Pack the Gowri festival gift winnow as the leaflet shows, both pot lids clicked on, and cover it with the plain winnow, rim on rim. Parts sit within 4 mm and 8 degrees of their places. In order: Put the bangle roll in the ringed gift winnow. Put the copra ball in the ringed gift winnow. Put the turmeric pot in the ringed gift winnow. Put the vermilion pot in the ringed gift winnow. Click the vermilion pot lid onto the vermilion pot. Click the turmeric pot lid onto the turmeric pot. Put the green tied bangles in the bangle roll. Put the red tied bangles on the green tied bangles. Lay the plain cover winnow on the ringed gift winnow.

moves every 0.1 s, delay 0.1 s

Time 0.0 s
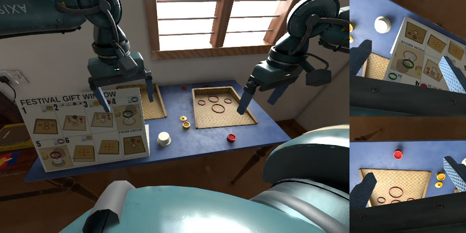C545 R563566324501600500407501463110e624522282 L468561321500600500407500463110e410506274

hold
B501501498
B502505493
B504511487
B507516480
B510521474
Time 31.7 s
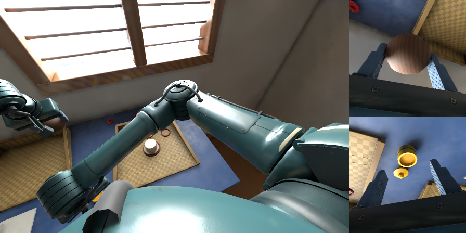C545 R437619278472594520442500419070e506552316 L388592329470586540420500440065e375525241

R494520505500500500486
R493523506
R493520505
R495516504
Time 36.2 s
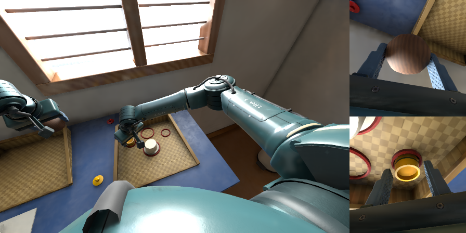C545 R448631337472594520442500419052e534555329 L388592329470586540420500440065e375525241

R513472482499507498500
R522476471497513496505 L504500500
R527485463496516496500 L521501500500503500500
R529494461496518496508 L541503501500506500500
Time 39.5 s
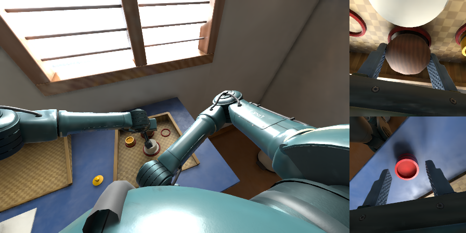C545 R491630274500600500400500510052e544567327 L465630352491587549401499484065e416547285

R500506499 L500502500
hold
hold
R500501501500500500494
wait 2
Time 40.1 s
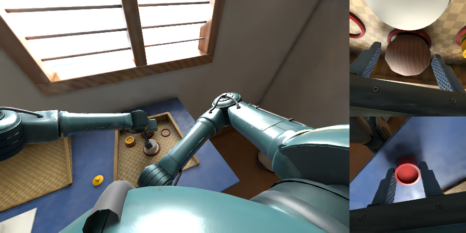C545 R491632274500600500400500510038e544569327 L465630352491587549401499484083e417547285

R500499501 L500498500
R500489504 L500488500
R500477510 L499476500500499500497
R499470523499502500500 L494464502500495500500
R499471537499504500500 L487458504500492500494
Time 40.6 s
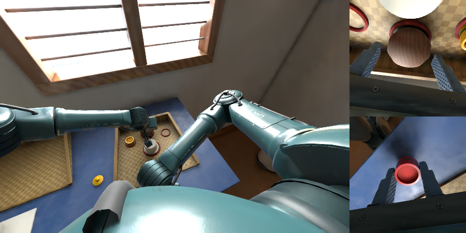C545 R491628276500600500400500510038e545566328 L465625352491586549401499484081e415544284

R499478547500505500500 L474463508500489500500
R499486551500505500500 L462474511500488500494
R498492553500505500500 L454487514500487500500
R498496554500505500500 L451495516500488500494
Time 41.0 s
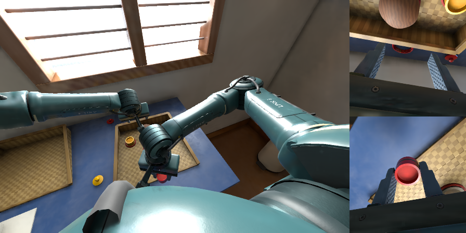C545 R490618295500600500401500516038e556556331 L454610355484586548405500469069e410536282

R498498554500505500500 L450500516500488500500
R499499554500505500500 L450501515500488500494
R499500554501505500500 L450502515500488500500
R498501554501506500500 L452506515500488500500
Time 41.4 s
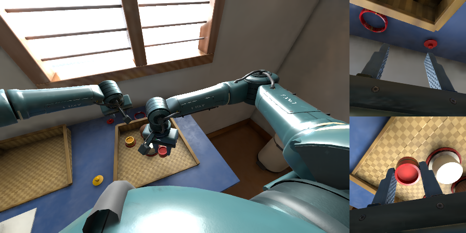C545 R490617318500600499403500524038e563553331 L433609362476586544412500453056e405536279

R498503554500506501500 L460519512500488500500
R498506552500505501500 L471530509500489500500
R498515549500505500500 L484523505
R498521542501504500500 L495508502501498500500
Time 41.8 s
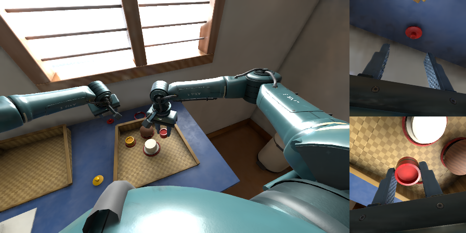C545 R489619341500600499405500531038e563552331 L416616366469587539421500438057e406543280

R499515525501502500500
hold
R500501500
hold
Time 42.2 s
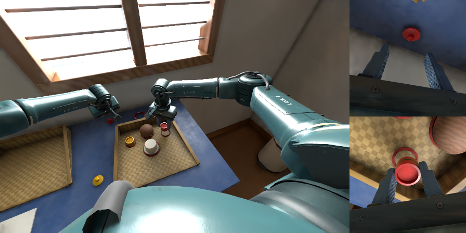C545 R489624353500600500406500535038e559554331 L414619367468587539423500437057e407544280

L500500500
hold
R500504499 L497505501
R502510498 L493514503
R503515498 L492521505500500500475
